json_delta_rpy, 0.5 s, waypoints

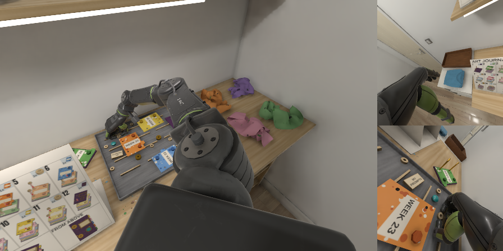R 516 -517 1, 7 -8 -99, 70 71 0, 9, tips 17 29 106, 18 64 107, 6 43 74, -10 40 66, -21 39 59. L 498 221 524, 0 0 -100, -100 0 0, 96, tips 15 12 123, 21 -106 124, 4 -106 125, -13 -107 122, -28 -104 102. Base. Head -75 45. Camera 44 -80 621, 18 -69 -70, -97 -26 0

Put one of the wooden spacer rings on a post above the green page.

{"right": {"position": {"x": -0.1, "y": -0.1, "z": 0.1}, "rotation": {"roll": -0.1, "pitch": 0.0, "yaw": 0.0}, "grip": 0.03, "thumb": {"thumb_x": 0.0, "thumb_y": 2.8, "thumb_z": 0.1}, "index": {"index_x": 0.2, "index_y": -4.6, "index_z": 0.5}, "middle": {"middle_x": 0.0, "middle_y": 0.3, "middle_z": -0.5}, "ring": {"ring_x": 0.0, "ring_y": 0.1, "ring_z": -0.6}, "little": {"little_x": 0.2, "little_y": 0.0, "little_z": 0.0}}, "left": {"position": {"x": -0.2, "y": -0.1, "z": 0.1}, "rotation": {"roll": 0.0, "pitch": -0.1, "yaw": 0.0}}, "base": {"forward": 0.0, "left": -0.1, "turn_left": 0.0}}
